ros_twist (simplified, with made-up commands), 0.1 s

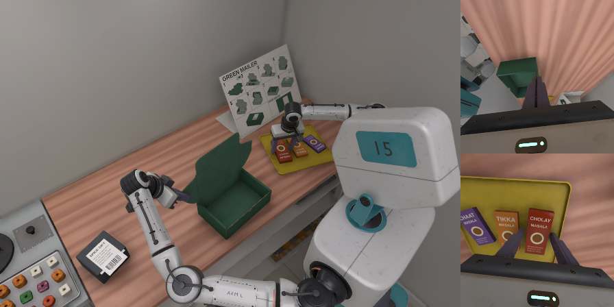R 535 -311 23, 14 -10 -98, 55 84 0, 72. L 573 203 157, -3 -57 -82, 100 -3 -2, 2. Base. Camera 2 571 1108, 47 -48 -74, -72 -69 0

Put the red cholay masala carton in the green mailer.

right_twist: {linear: {x: 0.000, y: 0.000, z: 0.000}, angular: {x: 0.00, y: 0.00, z: 0.00}}
right_gripper: {position: 0.069}
left_twist: {linear: {x: 0.000, y: 0.000, z: 0.000}, angular: {x: 0.00, y: 0.00, z: 0.00}}
left_gripper: {position: 0.000}
cmd_vel: {linear: {x: 0.000, y: 0.000}, angular: {z: 0.00}}
